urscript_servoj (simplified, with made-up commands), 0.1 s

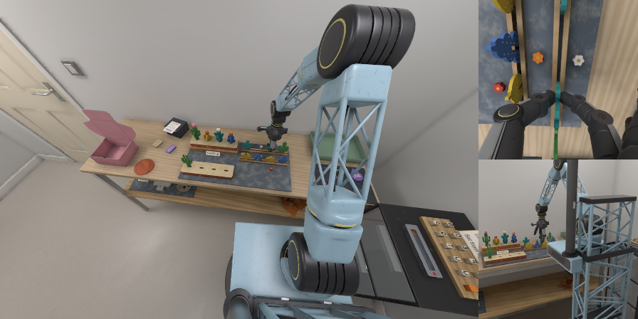R joints 0 36 7 110 -7 34 14, 680 53 897, 0 0 -100, 100 -6 0, 2, tips 0 -15 176, 30 123 158, 0 10 178, -30 123 158. Torso joints 508. Camera 14 208 1650, 59 4 -81, 7 -100 0
servoj([0.0038, 0.6199, 0.1148, 1.9233, -0.1229, 0.6005, 0.2520])
rq_move(252)
set_thumb([0.000, -0.015, 0.176])
set_index([0.030, 0.123, 0.158])
set_middle([0.000, 0.010, 0.178])
set_ring([-0.030, 0.123, 0.158])
set_torso([0.508])

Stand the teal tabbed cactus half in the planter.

servoj([0.0114, 0.5840, 0.1294, 1.9225, -0.1243, 0.6378, 0.2574])
rq_move(255)
set_thumb([0.000, -0.005, 0.171])
set_index([0.030, 0.116, 0.164])
set_middle([0.000, -0.007, 0.170])
set_ring([-0.030, 0.116, 0.164])
